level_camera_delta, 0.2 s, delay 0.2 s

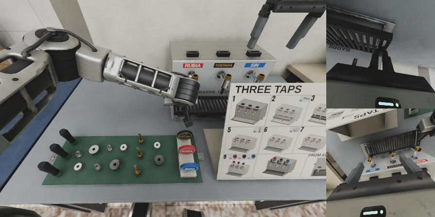R 299 136 371, 0 100 0, -100 0 -1, 101. L 57 373 388, -1 77 64, -100 0 -1, 12. Base. Head 8 47. Camera 1204, 0 73 68, 100 0 0

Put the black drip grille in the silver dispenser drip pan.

R500500500 L522501524499500500488
